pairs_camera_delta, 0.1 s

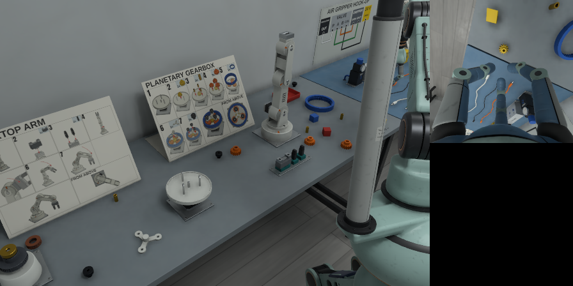R 714 -258 1473, 2 82 58, -56 -47 68, 26, tips 0 -21 147, 18 10 146, -19 10 147. Base. Camera 1586, -1 -82 -58

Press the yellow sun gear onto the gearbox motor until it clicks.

position x=+0 y=+15 z=+12 rotation rx=+0.1 ry=+0.0 rz=+0.0 thumb thumb_x=+0 thumb_y=+0 thumb_z=+0 index index_x=+1 index_y=+1 index_z=+1 middle middle_x=+0 middle_y=+0 middle_z=+0 | base forward=+0 left=+0 turn_left=+0.0
